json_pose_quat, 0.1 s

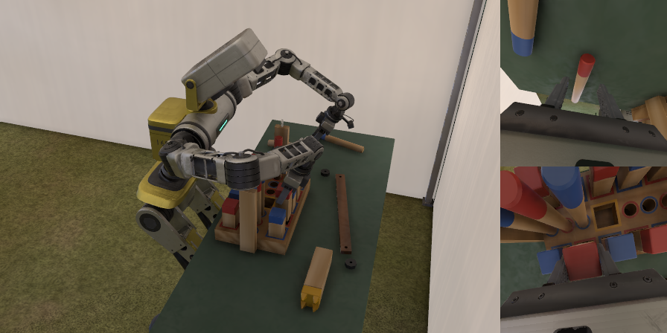R 347 -102 149, -38 0 -93, 1 100 0, 45. L 350 404 66, -50 -3 -87, 5 -100 0, 52. Base. Camera 641 -1367 1162, -25 78 -57, 95 30 0
{"right": {"position": [0.347, -0.102, 0.149], "rotation": [0.192, -0.005, -0.981, -0.002], "gripper": 0.045}, "left": {"position": [0.350, 0.404, 0.066], "rotation": [0.009, 0.966, 0.024, -0.258], "gripper": 0.052}, "base": [0.000, 0.000, 0.000]}

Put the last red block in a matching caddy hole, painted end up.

{"right": {"position": [0.347, -0.102, 0.150], "gripper": 0.032}, "left": {"rotation": [0.008, 0.966, 0.023, -0.257]}}
